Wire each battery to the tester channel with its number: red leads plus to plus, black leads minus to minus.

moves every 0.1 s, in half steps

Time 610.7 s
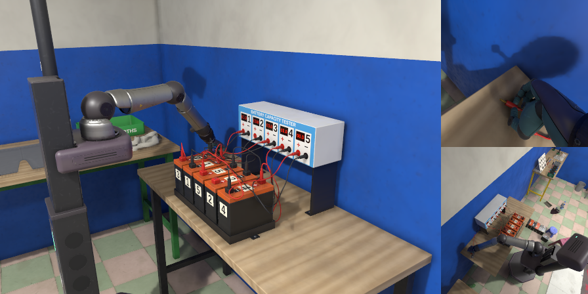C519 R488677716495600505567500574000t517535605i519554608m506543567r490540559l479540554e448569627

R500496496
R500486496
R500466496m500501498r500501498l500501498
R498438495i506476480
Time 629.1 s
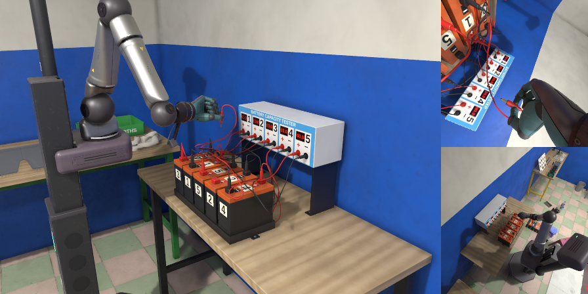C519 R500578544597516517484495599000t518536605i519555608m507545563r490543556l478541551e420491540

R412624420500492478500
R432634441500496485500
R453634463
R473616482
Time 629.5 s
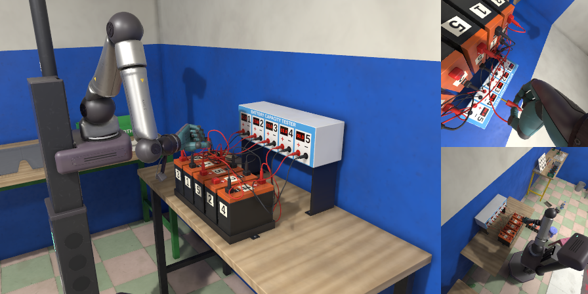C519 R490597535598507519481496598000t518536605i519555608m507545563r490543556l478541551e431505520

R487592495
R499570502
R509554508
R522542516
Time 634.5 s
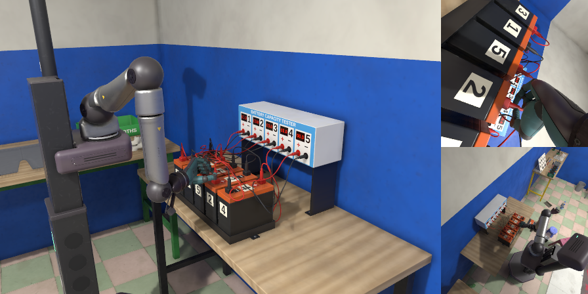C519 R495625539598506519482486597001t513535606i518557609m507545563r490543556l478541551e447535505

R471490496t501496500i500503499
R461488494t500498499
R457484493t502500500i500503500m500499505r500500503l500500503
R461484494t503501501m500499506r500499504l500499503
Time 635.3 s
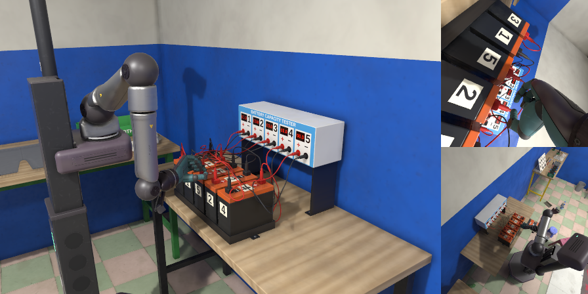C519 R487622537598506519482486597006t517532607i518562608m507544572r490541563l478540557e443532504

Rt501500500m500500502r500500502
Rr500500502
R497498501t500494500i499506500r500500502l501500501
R489486500t499487501i498512500r500499501
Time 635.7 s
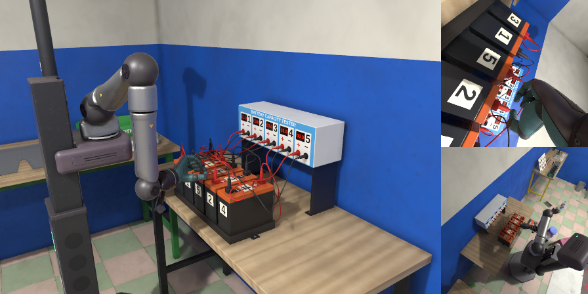C519 R487622537598506519482486597011t517529607i518565608m507544574r490541566l479540559e443532504

R482472497
R476444494501500498500l500499501
R474418494t500498499
R476388494
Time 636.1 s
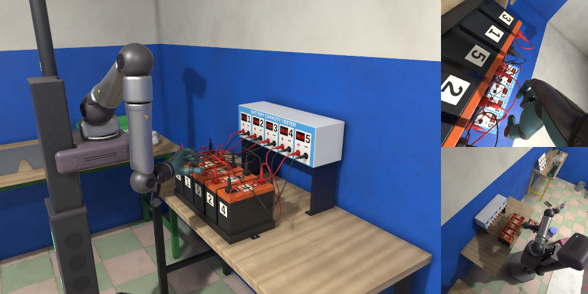C519 R484613536598505519482485597024t516520607i516574608m507544574r490540566l479539560e440526506

R476368496501500498500
R475364498
R474372500
R476394501500500500500
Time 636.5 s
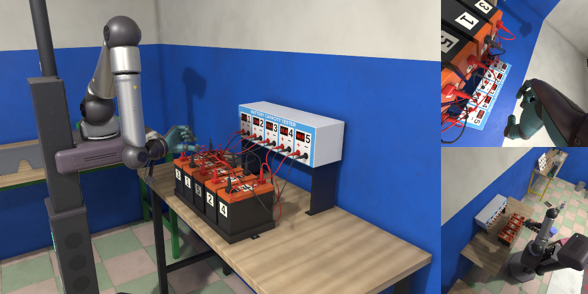C519 R481595536598505519482485597024t517520607i516574608m507544574r490540566l479539560e430508516

R482418501
R487446501
R493468501
hold
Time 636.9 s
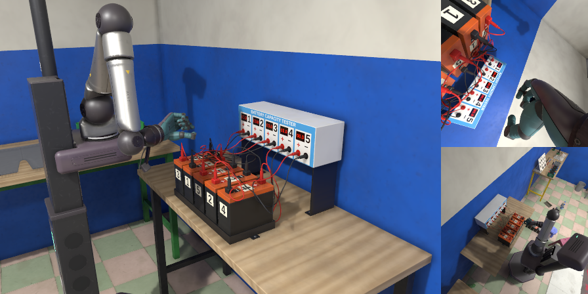C519 R478585536598506519482485597024t517520607i516574608m507544574r490540566l479539560e424499523

hold
hold
hold
hold
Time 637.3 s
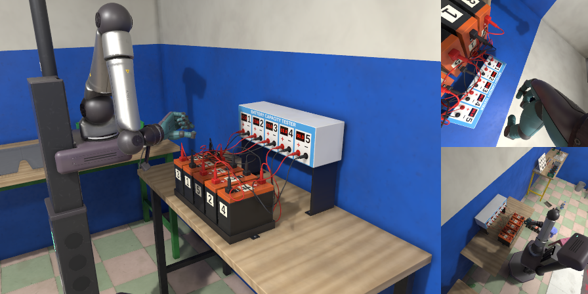C519 R478584536598505519482485597024t517520607i516574608m507544574r490540566l479539560e423499523

hold
hold
hold
hold
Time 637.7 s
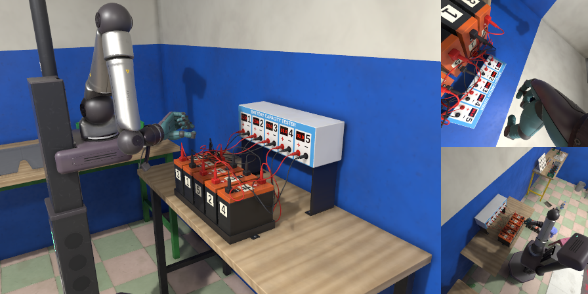C519 R478584536598505519482485597024t517520607i516574608m507544574r490540566l479539560e423499523

done
